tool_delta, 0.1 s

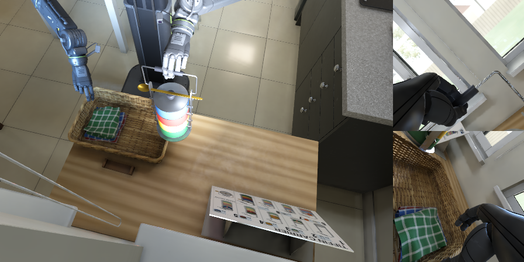R -386 898 576, -16 97 -15, 36 -9 -93, 56, tips 12 5 104, 20 73 105, 5 74 105, -8 34 55, -18 33 50. L -50 617 457, -11 84 -53, 18 54 82, 0, tips 14 -38 102, 20 -43 104, 5 -36 101, -8 -36 47, -19 -35 43. Base. Camera 1069, 4 91 42, 100 -4 0

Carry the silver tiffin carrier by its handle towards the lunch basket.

R500499499500500500501t500500500i500500500m500500500r500500499l500500500 L527495497500500500500t506469479i495520488m499507495r500500500l501501501 B500500500
